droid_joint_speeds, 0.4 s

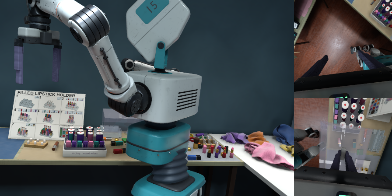R joints 94 53 -79 110 97 -102 13, 424 -238 1022, 0 0 -100, 72 -70 0, 18. L joints 13 136 9 100 140 -102 14, 306 398 1242, 0 0 -100, 0 -100 0, 128. Torso joints 376. Base. Camera -534 991 1390, 54 -82 -18, -82 -56 9

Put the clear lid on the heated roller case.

[0.07, -0.82, -0.12, -0.94, -0.12, 0.07, -0.15, 1.00, 0.00, 0.00, 0.00, -0.01, 0.00, 0.00, 0.00, 0.00, -0.002, 0.000, 0.000, 0.000]
